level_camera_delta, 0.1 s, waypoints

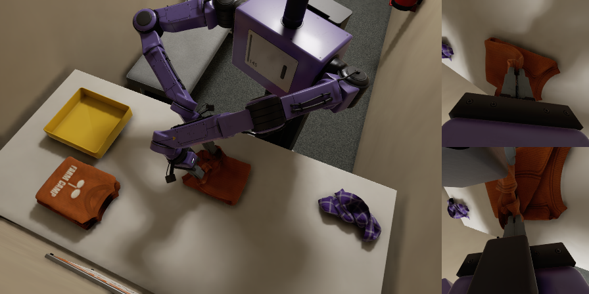R -11 995 546, 46 82 -35, -76 57 33, 3. L -57 996 445, 48 87 -12, -80 50 34, 8. Base. Camera 1093, 2 87 49, 100 -2 0

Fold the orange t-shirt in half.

R491531505497500494497 L491531504498501497499 B500500500
